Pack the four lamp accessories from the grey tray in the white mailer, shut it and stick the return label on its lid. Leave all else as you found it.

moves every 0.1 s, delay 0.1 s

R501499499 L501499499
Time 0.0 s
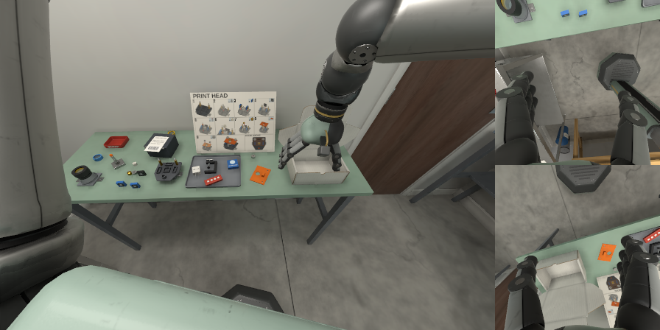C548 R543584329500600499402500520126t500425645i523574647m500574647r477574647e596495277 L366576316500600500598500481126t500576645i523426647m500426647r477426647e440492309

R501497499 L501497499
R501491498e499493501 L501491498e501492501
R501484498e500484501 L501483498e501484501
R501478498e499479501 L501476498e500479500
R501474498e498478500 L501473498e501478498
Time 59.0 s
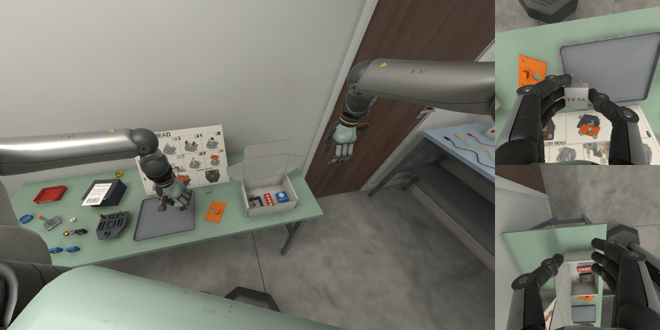C548 R584614369500600500519500402043t500468645i523530647m500530647r477530647e594521295 L435648334499600500400499505031t500524644i523482645m500475647r477476646e374550298

L566494506500522499500e552487547
L565495508500522500500e555488543
L565496510500522500500e559492538
L564497510500522499500e560495531
L564498511500522499500
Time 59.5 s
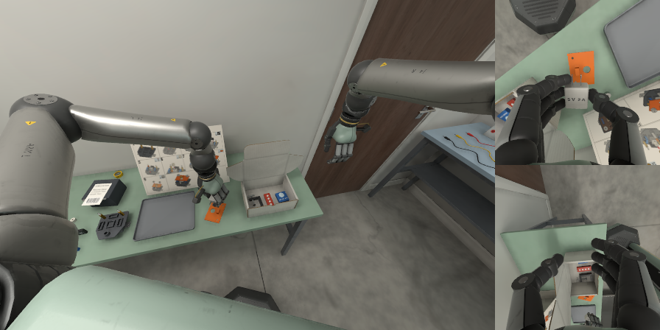C548 R584615368500600500519500402043t500468645i523530647m500530647r477530647e594521295 L466646338499600500409499542031t500524644i523482645m500475647r477476646e402545321

L563499512500522499500
L562499513500522500500
L561500514500522500500
L562500516500522499500e565499505
L560500517501521499500
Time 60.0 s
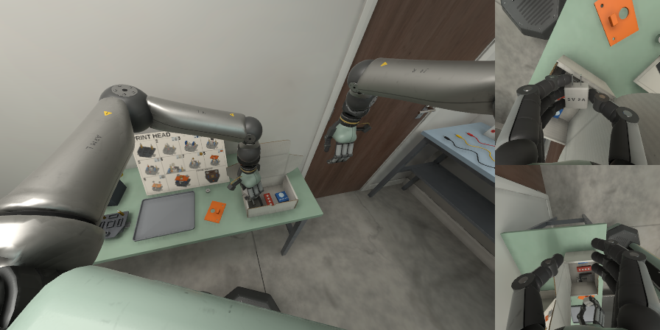C548 R584614368500600500519500402043t500468645i523530647m500530647r477530647e594521295 L504646347499600499438501578031t500524644i523482645m500475647r477476646e436545332

L560501519501522499500
L557502517500521500500
L550501516501519500500
L540500513501515499500
L527500509501510499500
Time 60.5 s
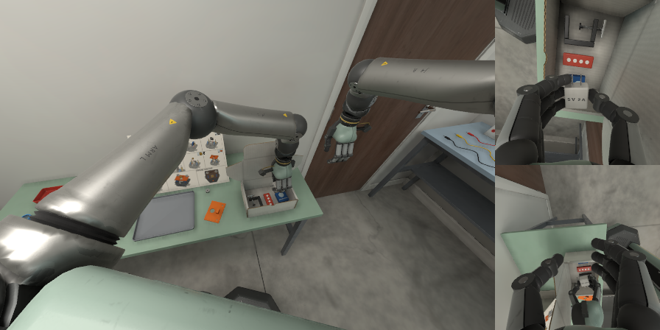C548 R584614368500600500519500402043t500468645i523530647m500530647r477530647e594521295 L535647357499600499472500596031t500524644i523482645m500475647r477476646e471546327

L516500505501506499500
L505499502
hold
L498499499500500500500t500490497m500511497r500507499
hold
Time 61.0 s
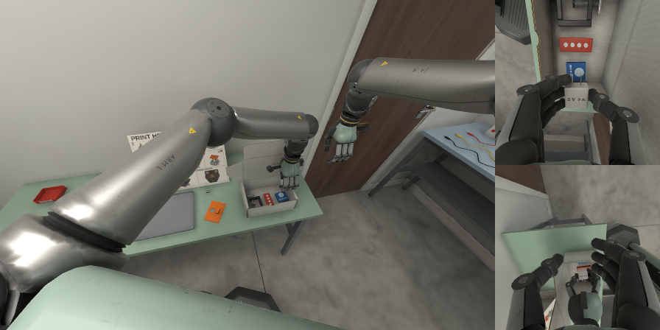C548 R584614368500600500519500402043t500468645i523530647m500530647r477530647e594521295 L541647359500600500480500598031t500524644i523482645m500475647r477476646e481548323

hold
hold
L498499499
L497500499
L496507498
